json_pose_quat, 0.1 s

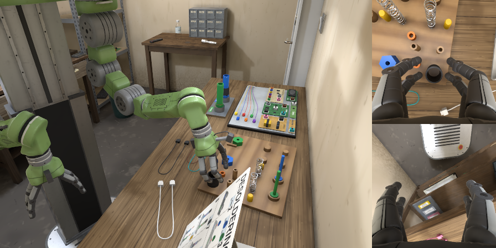R 272 -146 841, 0 0 -100, 9 100 0, 126, tips 18 -74 147, 18 74 147, -18 74 147, -18 -74 147. L 567 267 866, 31 15 -94, 43 -90 0, 50, tips 18 33 146, 18 -33 147, -18 -33 146, -18 33 146. Base. Camera 959 -232 1427, -63 58 -51, 69 72 -3
{"right": {"position": [0.272, -0.146, 0.841], "rotation": [0.001, -0.043, -0.999, -0.001], "gripper": 0.126, "thumb": [0.018, -0.074, 0.147], "index": [0.018, 0.074, 0.147], "middle": [-0.018, 0.074, 0.147], "ring": [-0.018, -0.074, 0.147]}, "left": {"position": [0.567, 0.267, 0.866], "rotation": [0.039, -0.960, -0.217, -0.170], "gripper": 0.050, "thumb": [0.018, 0.033, 0.146], "index": [0.018, -0.033, 0.147], "middle": [-0.018, -0.033, 0.146], "ring": [-0.018, 0.033, 0.146]}, "base": [0.000, 0.000, 0.000]}

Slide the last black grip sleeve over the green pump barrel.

{"left": {"position": [0.567, 0.267, 0.855], "rotation": [0.039, -0.960, -0.217, -0.172], "middle": [-0.018, -0.033, 0.147]}}
